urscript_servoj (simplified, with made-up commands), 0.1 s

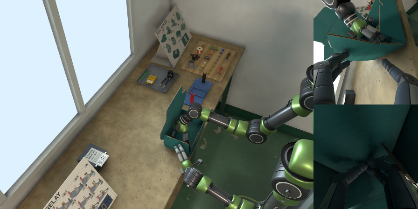R joints -8 18 82 21 -67 -155, 601 -30 822, -18 57 -80, -97 6 26, 0, tips 0 -4 144, 12 11 146, -12 5 146. L joints -3 -6 108 34 -78 -33, 557 47 889, 71 -69 -18, -31 -7 -95, 74, tips 0 46 145, 12 -46 147, -12 -45 146. Torso joints 597. Base. Camera 249 864 2243, 32 -58 -75, -88 -48 0
right: servoj([-0.1334, 0.3200, 1.4275, 0.3709, -1.1729, -2.7066])
right: rq_move(255)
right: set_thumb([0.000, -0.004, 0.144])
right: set_index([0.012, 0.011, 0.146])
right: set_middle([-0.012, 0.005, 0.146])
left: servoj([-0.0486, -0.1041, 1.8816, 0.6005, -1.3589, -0.5809])
left: rq_move(105)
left: set_thumb([0.000, 0.046, 0.145])
left: set_index([0.012, -0.046, 0.147])
left: set_middle([-0.012, -0.045, 0.146])
set_torso([0.597])
set_base([0.000, 0.000, 0.0000])

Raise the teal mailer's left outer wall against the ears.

right: servoj([-0.1336, 0.3126, 1.4122, 0.3694, -1.1539, -2.7180])
right: set_thumb([0.000, -0.005, 0.144])
right: set_index([0.012, 0.008, 0.145])
left: servoj([-0.0371, -0.1724, 1.9371, 0.7202, -1.4013, -0.4684])
left: rq_move(107)
left: set_thumb([0.000, 0.045, 0.145])
set_base([0.000, 0.000, -0.0001])
